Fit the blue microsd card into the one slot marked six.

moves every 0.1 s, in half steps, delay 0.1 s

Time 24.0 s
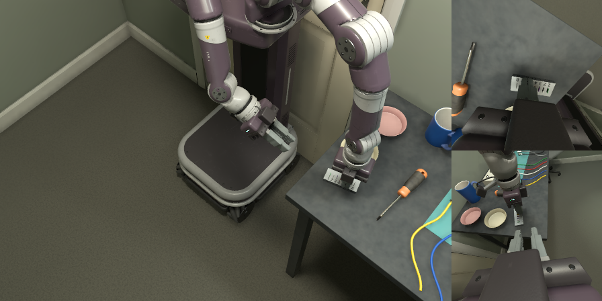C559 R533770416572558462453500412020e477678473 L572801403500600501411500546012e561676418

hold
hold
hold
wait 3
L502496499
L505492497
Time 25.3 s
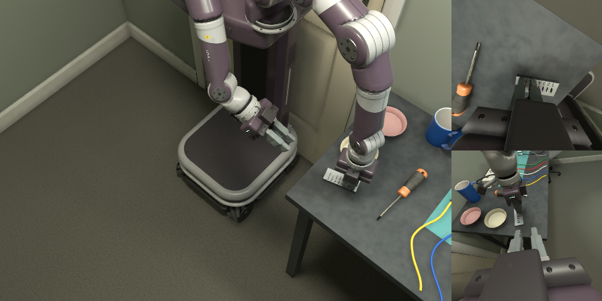C559 R533770416572558462453500412020e477678473 L574801402500600501411500546012e562676419

hold
hold
L500476500
L504450498
L514422493
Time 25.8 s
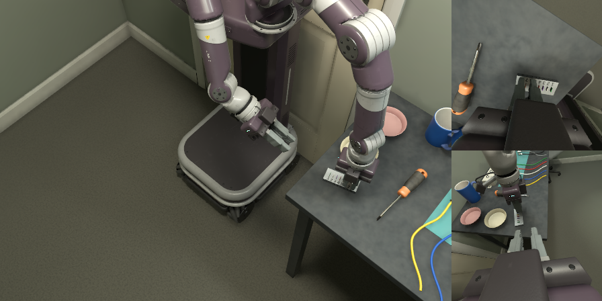C559 R533770416572558462453500412020e477678473 L575794401500600501411500546012e562672419

R497498504 L525406487
L536410482
L540422477
L535444480
L527462486
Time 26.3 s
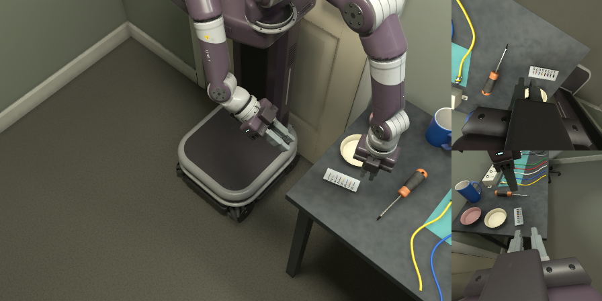C559 R533770416572558462453500412020e477678473 L583776396500600500411500546012e562657424

L512482494
hold
L499498503
hold
hold
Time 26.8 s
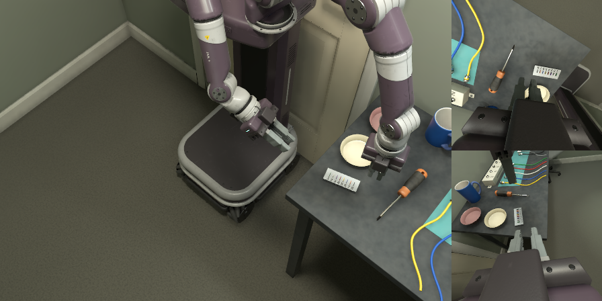C559 R533770416572558462453500412020e477678473 L585774395500600501411500546012e562656424

hold
hold
hold
hold
hold
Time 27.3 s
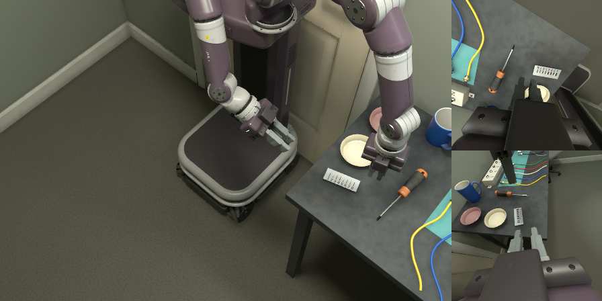C559 R533770416572558462453500412020e477678473 L585774395500600501411500546012e562656424

done
